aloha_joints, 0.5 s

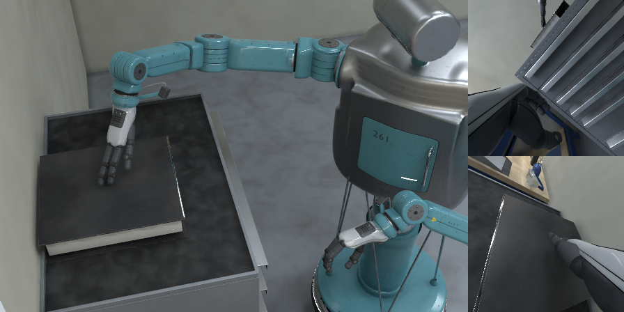R joints 106 65 -75 62 86 -83 -8, 564 -526 1040, -19 -1 -98, 98 8 -19, 30, tips 55 104 75, 26 143 97, 4 154 101. L joints 24 20 -51 126 -2 -62 24, 439 -10 822, 36 -18 -92, -72 56 -40, 47, tips 15 -16 124, 21 -78 126, 4 -78 125. Torso joints 243. Camera 1339 297 2011, -62 -42 -67, -54 84 -3
[0.416, 0.350, -0.895, 2.193, -0.040, -1.077, 0.426, 0.49, 0.015, -0.016, 0.124, 0.021, -0.078, 0.126, 0.004, -0.078, 0.125, 1.856, 1.129, -1.305, 1.080, 1.504, -1.455, -0.143, 0.31, 0.055, 0.104, 0.075, 0.026, 0.143, 0.097, 0.004, 0.154, 0.101, 0.243]

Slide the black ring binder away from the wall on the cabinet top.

[0.416, 0.349, -0.895, 2.195, -0.042, -1.080, 0.426, 0.50, 0.015, -0.016, 0.124, 0.021, -0.078, 0.126, 0.004, -0.078, 0.125, 1.769, 1.306, -1.313, 1.385, 1.531, -1.386, -0.012, 0.23, 0.056, 0.104, 0.075, 0.027, 0.144, 0.096, 0.004, 0.153, 0.102, 0.242]
